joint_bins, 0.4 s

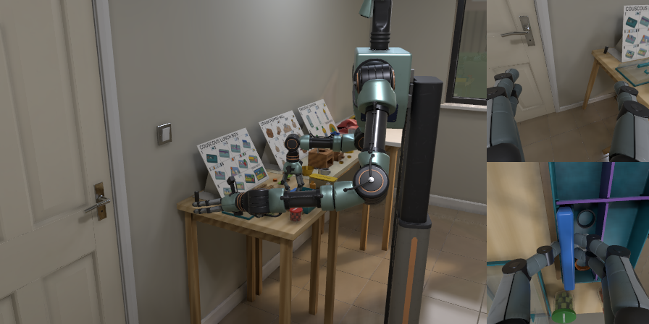R joints -8 13 97 14 -91 -158, 370 -301 904, -2 3 -100, -94 34 3, 13, tips 0 -17 144, 12 14 146, -12 14 146. L joints -6 36 88 105 -39 9, 560 313 1082, 75 -58 -32, -62 -78 -4, 126, tips 0 75 145, 12 -74 147, -12 -74 147. Torso joints 934. Base. Camera 161 1643 1661, 21 -93 -30, -98 -22 -1

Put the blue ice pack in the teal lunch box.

128 128 128 128 128 128 43 128 114 132 128 140 131 128 140 132 128 128 128 128 128 128 255 128 128 128 128 128 128 128 128 128 128 128 128 128
